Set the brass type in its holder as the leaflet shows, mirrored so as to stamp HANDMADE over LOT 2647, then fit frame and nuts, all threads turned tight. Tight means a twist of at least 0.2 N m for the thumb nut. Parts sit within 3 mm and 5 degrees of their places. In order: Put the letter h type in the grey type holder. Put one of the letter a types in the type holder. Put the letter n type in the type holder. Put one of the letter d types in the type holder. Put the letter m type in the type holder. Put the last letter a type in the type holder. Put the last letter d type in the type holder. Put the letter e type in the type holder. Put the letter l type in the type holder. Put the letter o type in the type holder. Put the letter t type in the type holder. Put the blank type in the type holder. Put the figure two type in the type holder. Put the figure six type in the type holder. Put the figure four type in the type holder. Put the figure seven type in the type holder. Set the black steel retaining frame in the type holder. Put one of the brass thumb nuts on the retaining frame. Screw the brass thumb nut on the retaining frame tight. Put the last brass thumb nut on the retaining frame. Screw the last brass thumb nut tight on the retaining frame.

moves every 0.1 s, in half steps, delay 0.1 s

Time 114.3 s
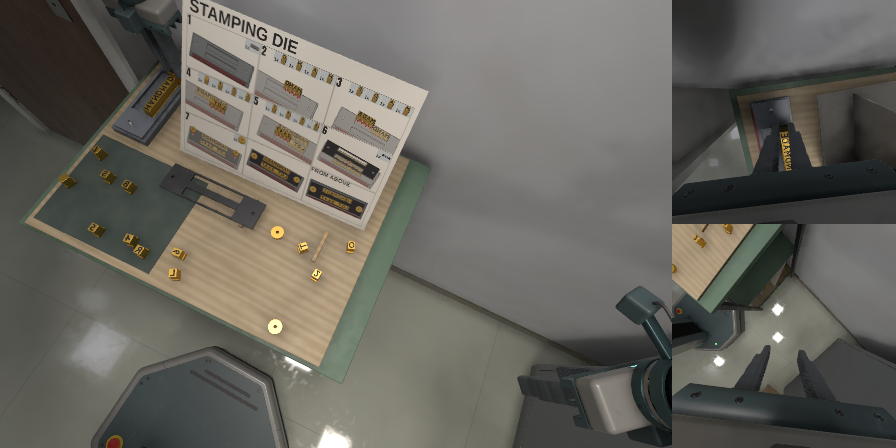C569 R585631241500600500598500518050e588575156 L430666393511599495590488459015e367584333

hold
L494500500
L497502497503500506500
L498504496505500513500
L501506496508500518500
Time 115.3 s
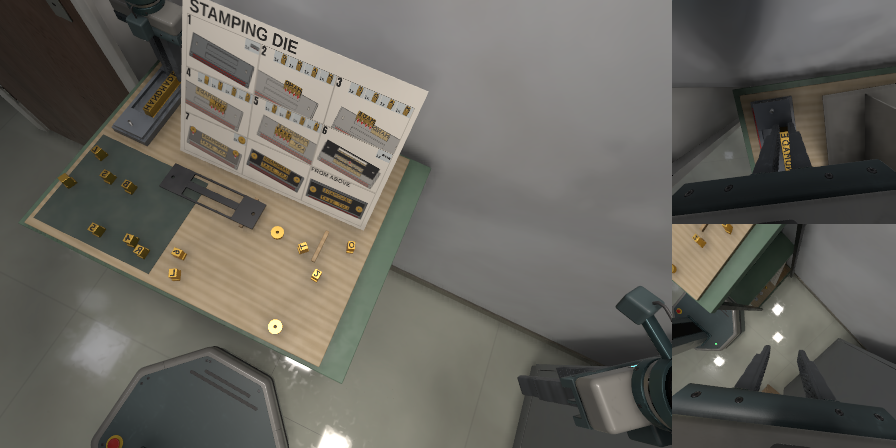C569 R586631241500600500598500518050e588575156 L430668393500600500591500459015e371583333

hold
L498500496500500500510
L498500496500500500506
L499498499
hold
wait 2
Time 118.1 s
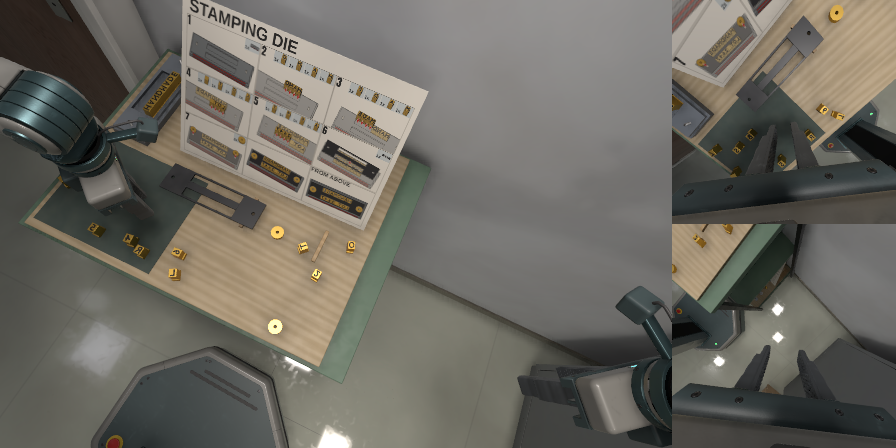C569 R585631241500600500598500518050e589575156 L430659309500600501543501410026e350572330

L548532372497554500500e624520517
L535534404499542499500e598528509
L519526441
L507514469499512499500
L501506487
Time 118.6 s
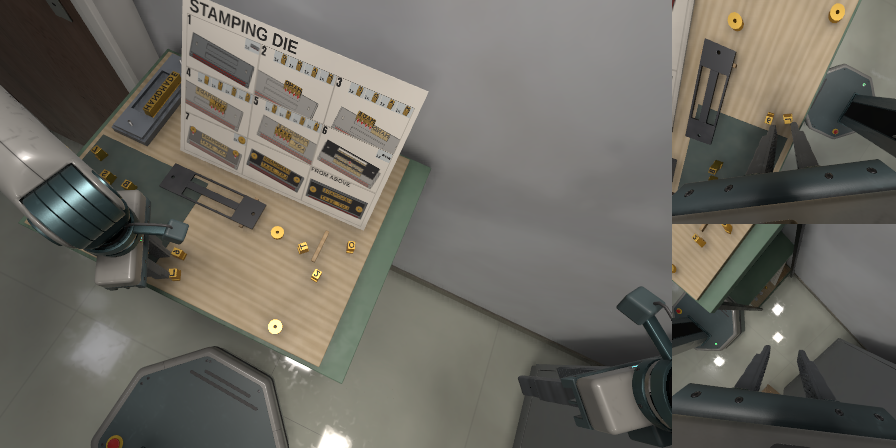C569 R586631241500600500598500518050e589574156 L440665286500600501509501400026e373576333

hold
hold
hold
hold
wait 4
L497500500
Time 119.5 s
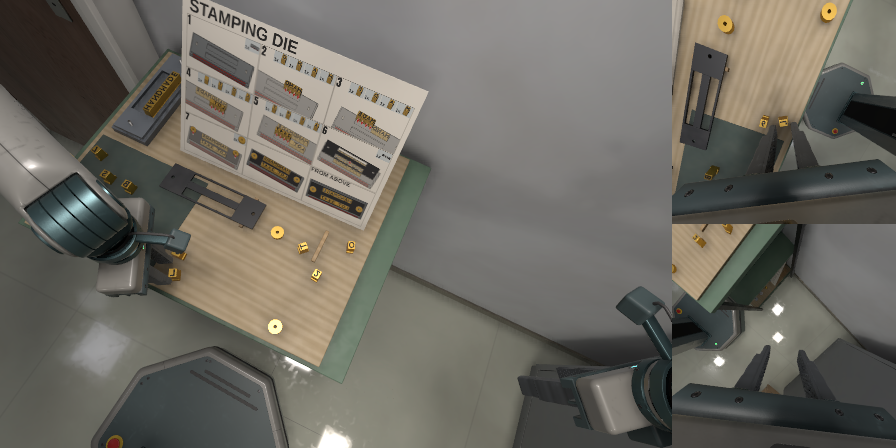C569 R586631241500600500598500518050e588574156 L440666285500600500507500400026e374577334

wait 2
L499508499500502500500
L499518499500504500500
L500528497
L499530499
L499526499
L497520500
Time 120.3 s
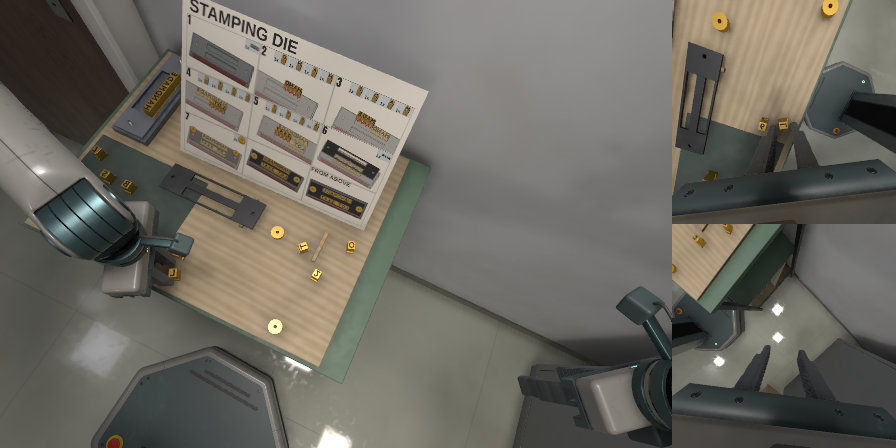C569 R586631241500600500598500518050e588574156 L441670285500600500506500400026e375581334

hold
L499504499500500500474
hold
hold
hold
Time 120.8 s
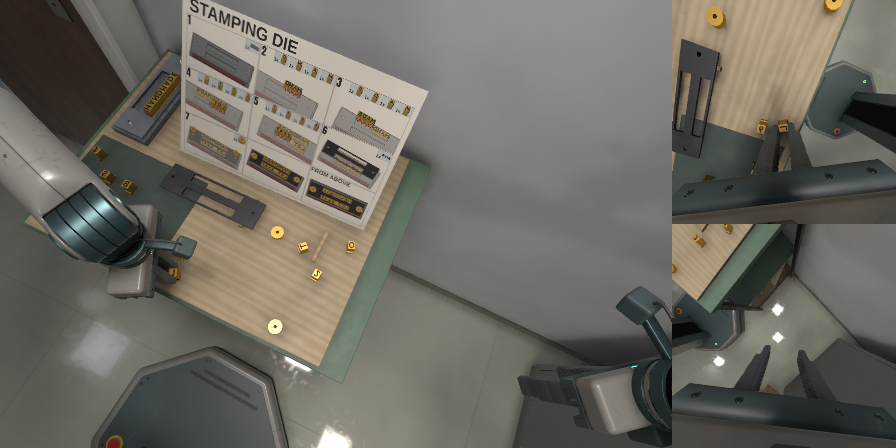C569 R586631241500600500598500518050e588574156 L441672285500600500506500400015e375582334

L496498499
L496486499
L496472499
L499456499
L497446503501502499500
L492440520501514499500
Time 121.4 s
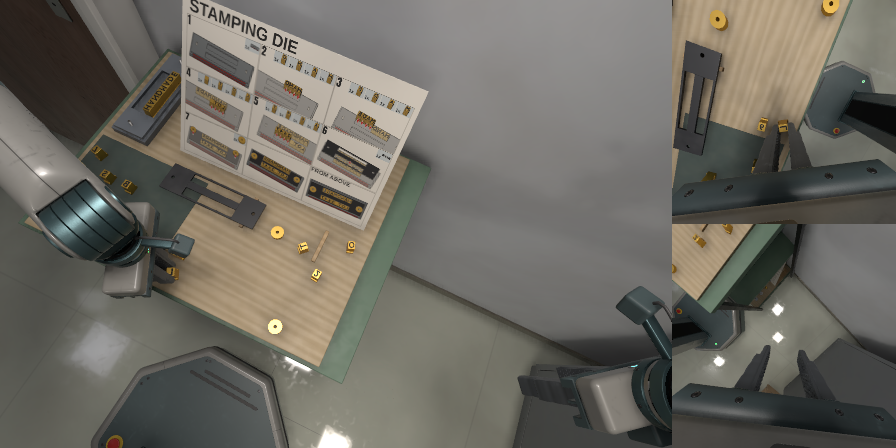C569 R586631241500600500598500518050e588574156 L440669285500600500506500400015e375579334

L483442544503530500500
L472448580503552500500
L461456612504572501500
L455466633504584498500e386466481
L451476643506590497500
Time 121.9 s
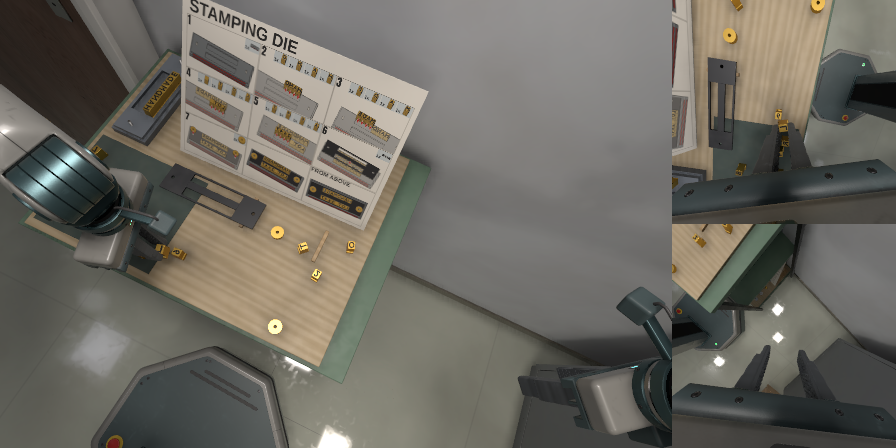C569 R586631241500600500598500518050e588574156 L437659295500600501482501402015e364571332

L451484646506594497500
L452490645507594496500
L452494645507596496500
L452496645507596496500
L452498645505596494500e448508482
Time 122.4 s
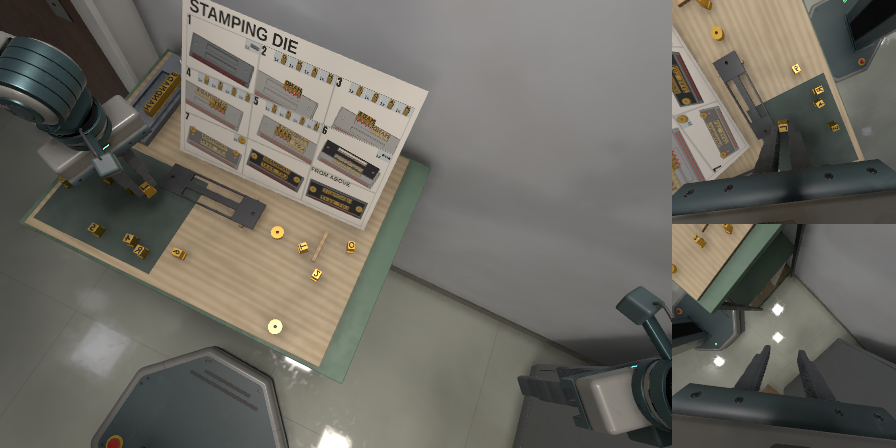C569 R585631241500600500598500518050e588574156 L429656323504600502428504431015e343569328

L454500643505594494500e461506486
L455500642504592493500
L455502639504592493500
L455508636503592494500
L456512634503590494500
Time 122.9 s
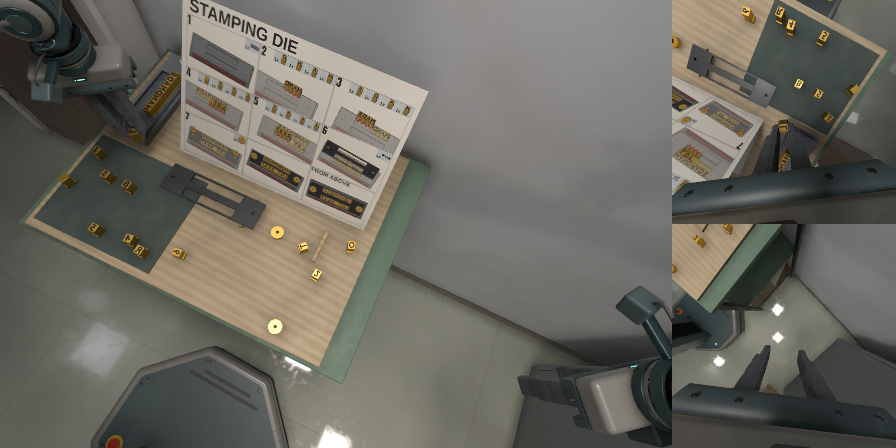C569 R585631241500600500598500518050e588574156 L420656352509600500401509488015e335571325

L463518616501580496500
L471520593501564496500
L479516560503544497500
L490510531
hold
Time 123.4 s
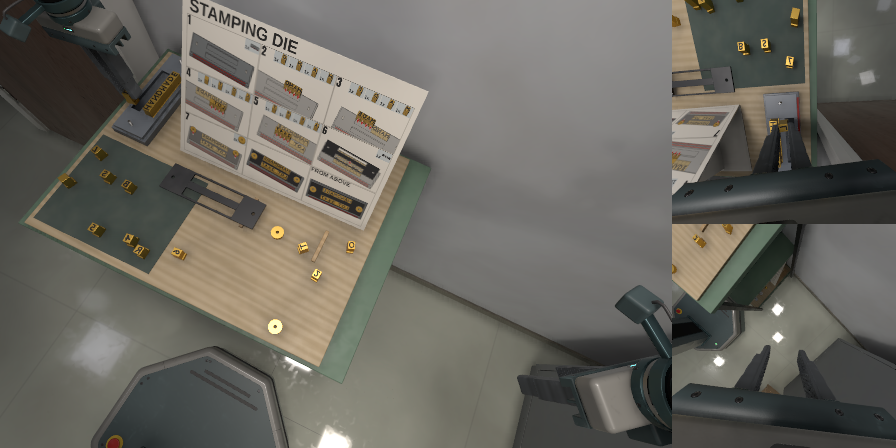C569 R585631241500600500598500518050e588574156 L413659374511599495408512537015e339576327

hold
L499498499
hold
hold
L499510499e510502504
L497520497e511506505
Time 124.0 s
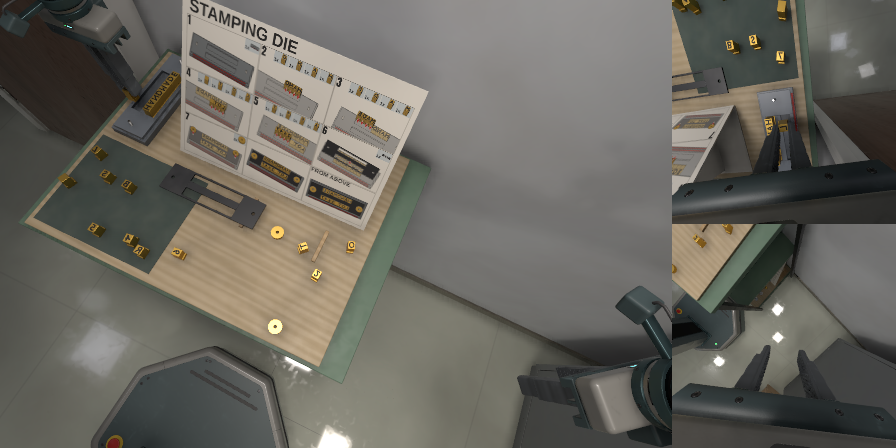C569 R585631241500600500598500518050e588574156 L413660375511599495410512541015e339577327

L499528499e510510504
L499528499
L497524500
L496518499
L496510499
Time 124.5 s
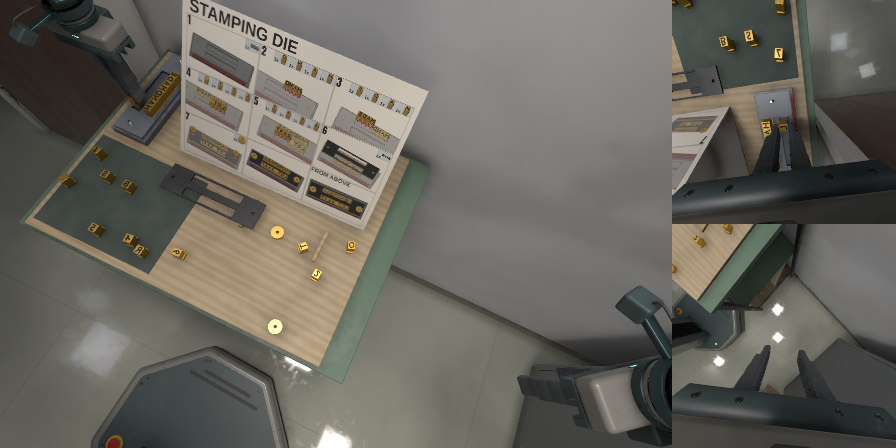C569 R585631241500600500598500518050e588574156 L413665376511599495410512541015e340578327

L496504499
L494502500
hold
L497504500502500507500
L499506499506500514500
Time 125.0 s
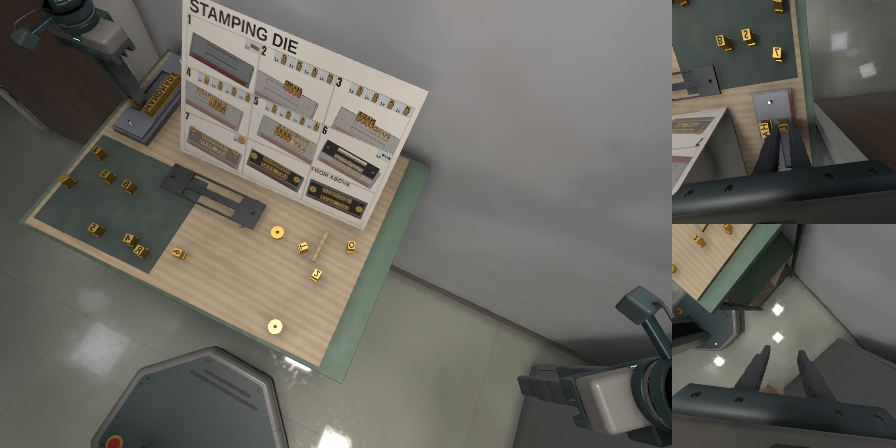C569 R585631241500600500598500518050e588574156 L412666376511599495410512541015e340579327

L500508497508500518500
L498506496509500517500
L498504493507500512500
L495502490
L495502490
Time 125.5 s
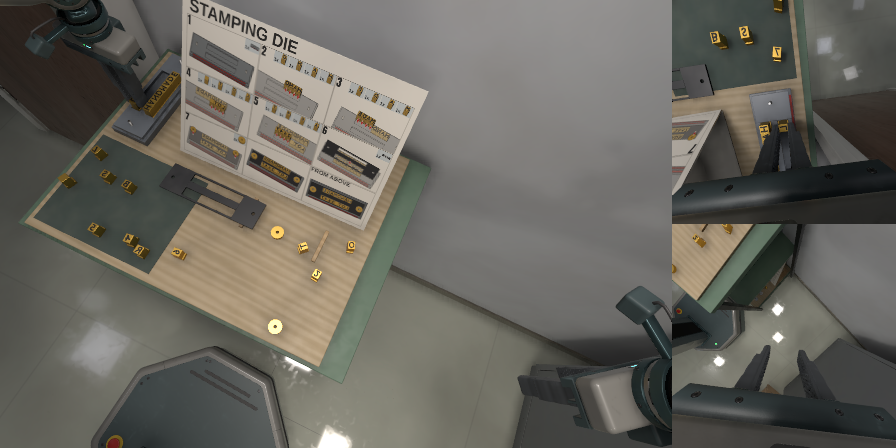C569 R586631241500600500598500518050e588574156 L412668375500600500409500542015e344578329

L497502494
hold
L497502497497500500500
hold
hold
